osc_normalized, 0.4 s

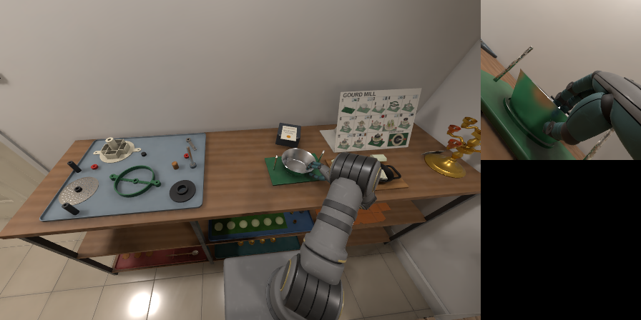R 481 -208 57, 65 36 -67, 59 33 74, 17, tips 13 25 104, 20 54 105, 6 54 105. Base. Head -6 47. Camera 19 150 662, 68 -7 -73, -10 -99 0

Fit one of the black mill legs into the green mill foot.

[-0.156, 0.109, 0.188, -0.038, 0.040, 0.099, 0.14, -0.001, -0.054, 0.002, 0.000, 0.060, 0.001, 0.000, 0.062, 0.001, 0.000, 0.000, 0.000, 0.000, 0.000]
